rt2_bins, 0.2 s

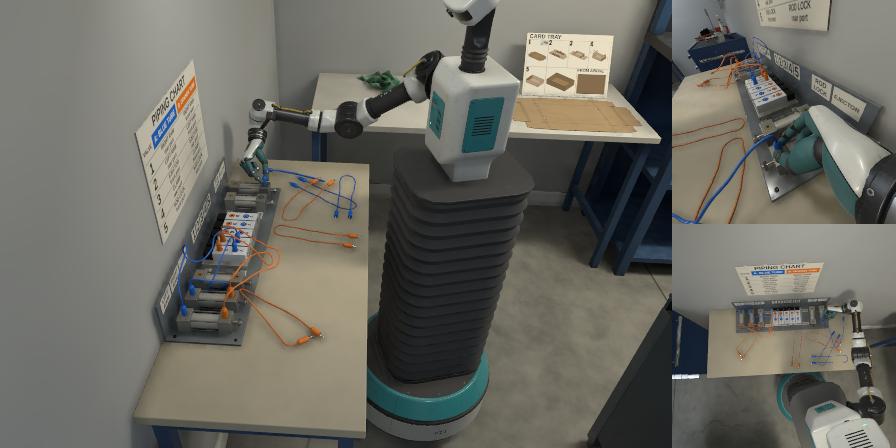R 541 -261 932, -35 61 -71, 85 53 4, 0, tips 16 36 123, 17 57 125, 7 45 62, -10 43 56, -22 42 51. Base. Camera 615 1191 1864, -17 -77 -61, -98 21 2

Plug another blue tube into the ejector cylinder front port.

0 127 128 123 127 128 128 255 128 131 126 129 126 126 128 128 128 128 128 128 128 128 128 128 128 128
